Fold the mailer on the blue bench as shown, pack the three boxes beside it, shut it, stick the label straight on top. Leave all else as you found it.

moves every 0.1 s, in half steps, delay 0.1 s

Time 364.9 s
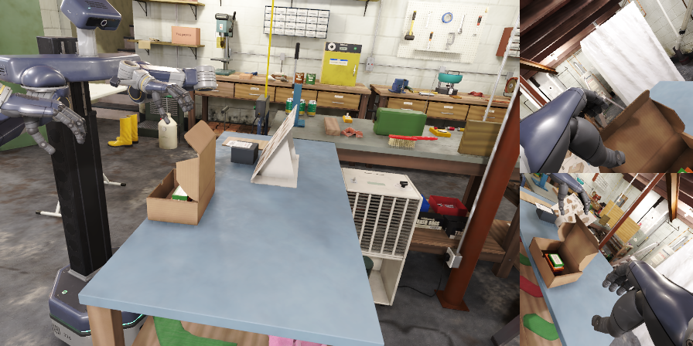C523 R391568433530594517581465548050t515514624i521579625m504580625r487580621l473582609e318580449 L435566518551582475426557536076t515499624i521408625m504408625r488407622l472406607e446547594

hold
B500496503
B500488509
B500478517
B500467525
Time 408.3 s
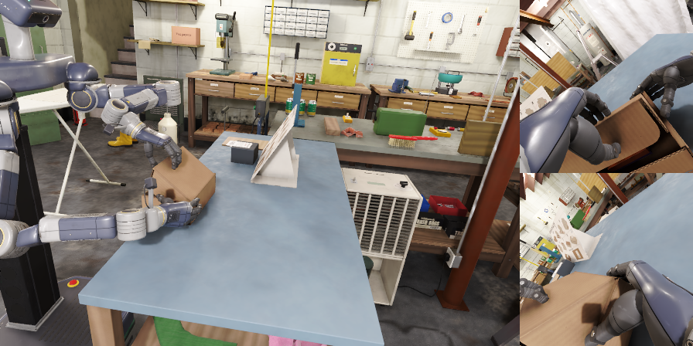C523 R445625481477516596596519520096t515488623i521606624m504608625r487608621l472605602e355626418 L430608503533594494407534515045t514486624i521426625m504425624r488427622l473427610e412563584

L493520502498500496500
L496514502500500497500t501491499
Rm500498500r500498501 L499508501
hold
Rm499497500
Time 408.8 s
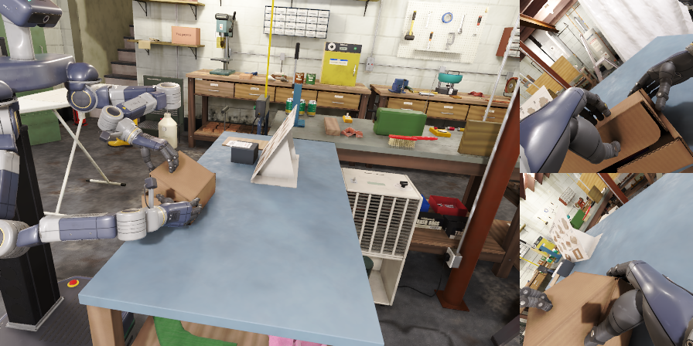C523 R445625481477516596596519520096t515488623i521606624m504607625r487607621l472605602e355626418 L428611503538592494409538515043t514484624i521427625m504425624r488427622l473427610e412565583

hold
Lt501492499
L500506500
Rm500497501r501498500 L500508500
L500510500500502500500
L499512501t501493499i500501500r500501500
L499514501
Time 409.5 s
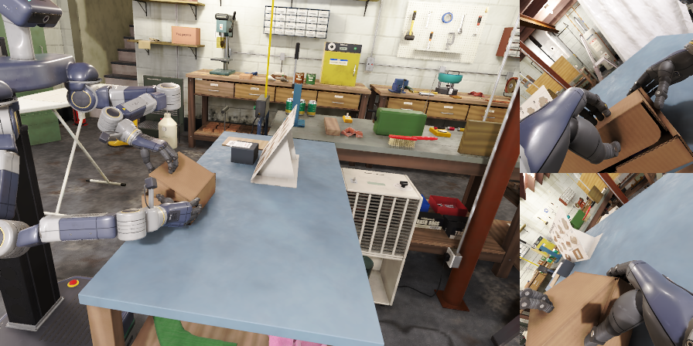C523 R445625481477516596596519520096t515488623i521606624m504607625r488607621l472605602e355626418 L428612503538592493409539516043t514484624i521427625m504425624r488427622l473427610e412565583

L499514501500500503500
Rm500497501 L499512501t501490499r500501500
L500508500
Lt500490499
Lt500491499r500501500
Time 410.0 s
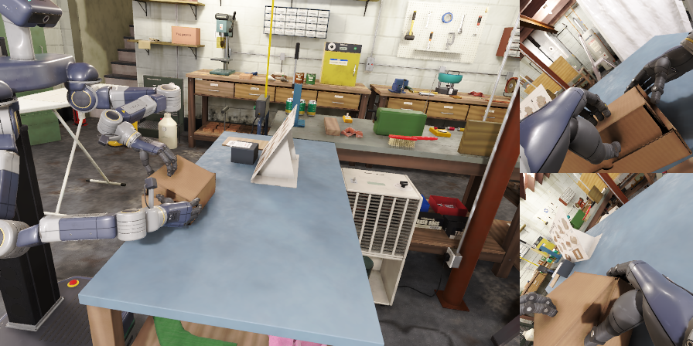C523 R445625481477516596596519520096t515488623i521606624m504607625r488607621l472605602e355626418 L427614503538592493409538516043t515485624i521427624m504425624r488428622l473427610e412567583

Rr500499501
L503504500
L500504500502500504500t500495500
L500506500500500508500t500499500m500500501r500499500
L497506500501500514500t500502500i500498500m500498500r500498500l500498500e499498507
Rm500497500r500498500 L494508500502500518500t500503500i500496500m500497500r500496500l500497500
L493508502504500520500t500505500i500495500m500495500r500496500l500495500
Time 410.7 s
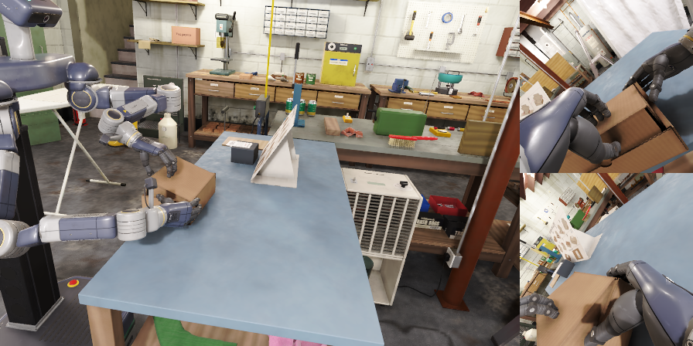C523 R445625481477516596596519520096t515488623i521606624m504606626r488607622l472605602e354626418 L426615503533594494407533516043t515485625i521427624m504424625r488428622l473426610e412567584

L495510503504500522500r500497500
L496512502504500522500i500497500r500498500
L497512500504500522500m500498500
Rr499500500 L499512501504500522500
Rm500499500 L499514501504500520500e499504504
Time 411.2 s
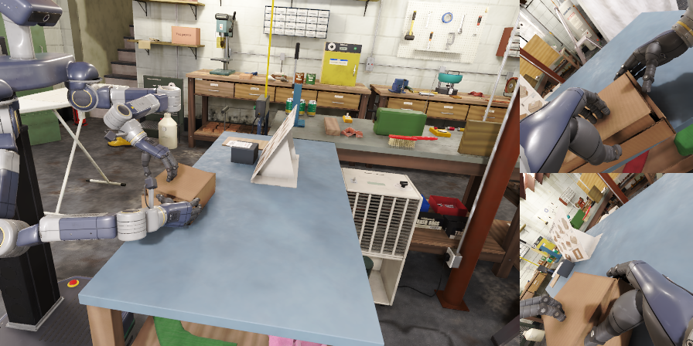C523 R445625481476516596596519520096t515488623i521606624m504605625r488606622l472605602e354626418 L424618504513599498402513517053t514489625i521422624m504420624r488424622l473422610e412568585

L497516500502500515500e500500503
Re505496494 L497514500502500510500i500501500e500506503
Rm500500501r500501500 L499510501500500506500e499510501
L497508503e499502501
Rm500501500 L496506502m500501501e499506501
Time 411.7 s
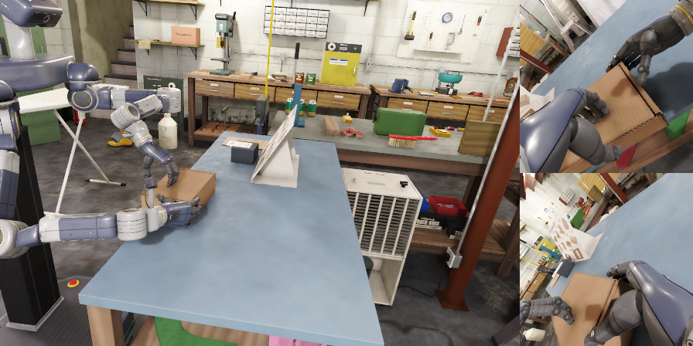C523 R445625481476516596596519520096t515488623i521606624m504605625r487606622l472605602e354625417 L424622504500600500402500517054t514489625i521421624m504419624r488423622l473422610e412569586

Re506496500 L496504502i500502501e500504500
Lm500501500
Li500500501m500501500
Li500501500
R503496497497496497500t500508501i500487501m500492500r501491500l500494503 L500498500500500500500t501491500i500508500m500508501r500505500l500506500
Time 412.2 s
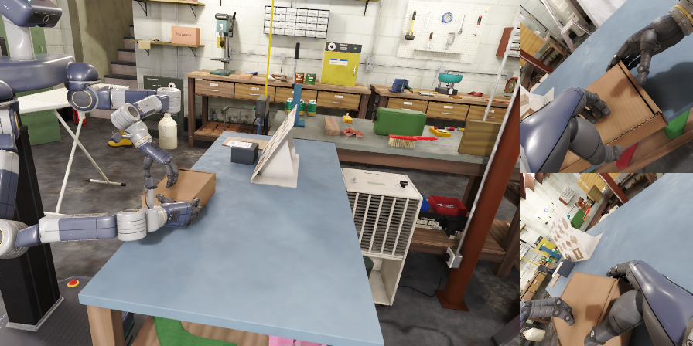C523 R445625481476516596596519520096t515488623i521606624m504606625r487607622l472605602e355625417 L424622504501600499402501517053t514490624i521422625m504419625r488423622l473422610e411570586

R509492490492492491500t500512501i500483501m500488500r501488500l500491505 L501488496501500496500t501487500i500511500m500511501l500508500
R516486482488488487500t500513501m500488500r500488500 L506472490500500492500t500487500i500506501m500511501r500505500l500503500
R520482478483482483500t500513500i500504500m500488500r500488500l500494503 L509458484496498486500t500495500i500504500m500505500r500505500l500503500
R523480475482480478500t500513500m500488500r500488500l500491503 L512454481498498482500t500496500m500503500l500502500
R521478473482480476500t500513500m500488500r500488500l500489502 L512458481498498482500t500498499i500503499m500502499
